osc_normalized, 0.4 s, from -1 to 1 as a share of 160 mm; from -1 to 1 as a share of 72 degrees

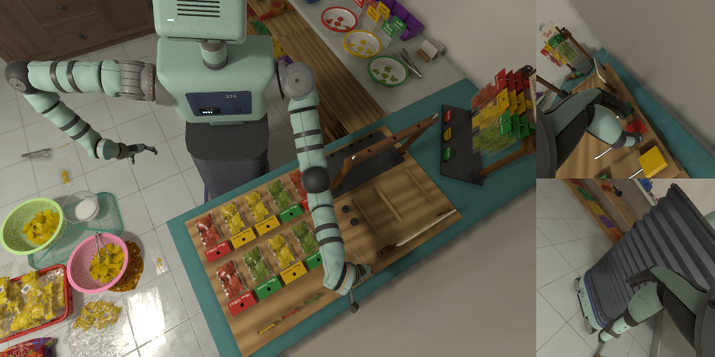R 63 -379 711, 1 0 -100, -50 87 -1, 81, tips 13 -10 103, 18 89 104, 3 90 105. L 629 399 855, 19 9 -98, 42 -91 0, 35, tips 13 -15 104, 18 -63 105, 3 -63 105. Base. Camera 655 73 1749, -40 7 -91, 8 100 4

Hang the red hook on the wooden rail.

[0.000, 0.000, 0.000, 0.000, 0.000, 0.000, -1.00, 0.000, 0.000, 0.000, 0.000, 0.000, 0.000, 0.000, 0.000, 0.000, 0.001, -0.001, -0.116, 0.000, 0.000, 0.000, 0.45, 0.001, -0.034, 0.000, -0.006, 0.041, 0.000, 0.000, 0.042, 0.000, 0.000, 0.000, 0.000]
